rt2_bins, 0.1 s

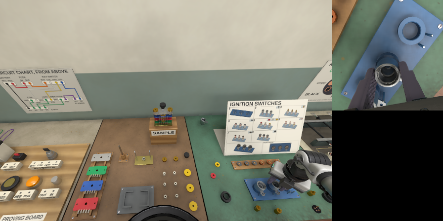R 461 -494 49, 5 -6 -100, -70 -71 1, 35. Base. Camera 254 -4 684, 75 -4 -66, -5 -100 0

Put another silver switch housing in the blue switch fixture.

0 128 128 127 128 128 128 152 128 128 128
